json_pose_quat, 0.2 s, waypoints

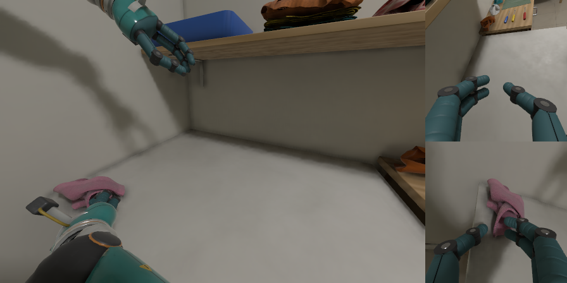R 270 379 801, 30 85 -43, 91 -12 40, 26, tips 0 -22 146, 12 21 146, -12 21 147. L 487 256 1100, 36 -64 -67, -92 -15 -36, 22, tips 0 20 146, 12 -19 146, -12 -19 147. Base. Head 26 24. Camera 191 40 1074, 82 40 -41, 43 -90 0
{"right": {"position": [0.270, 0.379, 0.801], "rotation": [0.198, -0.561, -0.633, -0.495], "gripper": 0.026, "thumb": [0.000, -0.022, 0.146], "index": [0.012, 0.021, 0.146], "middle": [-0.012, 0.021, 0.147]}, "left": {"position": [0.487, 0.256, 1.100], "rotation": [0.109, 0.649, -0.644, 0.390], "gripper": 0.022, "thumb": [0.000, 0.020, 0.146], "index": [0.012, -0.019, 0.146], "middle": [-0.012, -0.019, 0.147]}, "base": [0.000, 0.000, 0.000], "head": [0.450, 0.421]}

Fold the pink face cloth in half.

{"right": {"position": [0.272, 0.379, 0.801], "rotation": [0.200, -0.561, -0.633, -0.494], "thumb": [0.000, -0.021, 0.146], "middle": [-0.012, 0.020, 0.147]}, "left": {"rotation": [0.104, 0.647, -0.647, 0.390], "index": [0.012, -0.019, 0.147]}}
